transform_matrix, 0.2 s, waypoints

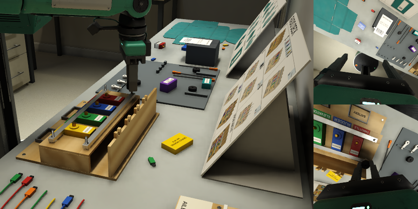R 475 -459 87, 0 1 -100, -23 97 1, 24. L 563 111 319, 0 0 -100, 0 -100 0, 110. Base. Camera 526 -1298 431, 2 90 -43, 100 0 3
right matrix: -0.974 -0.227 0.002 0.475 -0.227 0.974 0.009 -0.459 -0.004 0.008 -1.000 0.087; gripper: 0.024
left matrix: 1.000 0.001 -0.002 0.563 0.001 -1.000 0.001 0.111 -0.002 -0.001 -1.000 0.319; gripper: 0.110
base: 0.000 0.000 0.000

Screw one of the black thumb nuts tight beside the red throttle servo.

right matrix: -0.974 -0.227 0.000 0.476 -0.227 0.974 0.008 -0.459 -0.001 0.008 -1.000 0.085; gripper: 0.000
left matrix: 1.000 0.001 -0.002 0.563 0.001 -1.000 0.001 0.111 -0.002 -0.001 -1.000 0.318
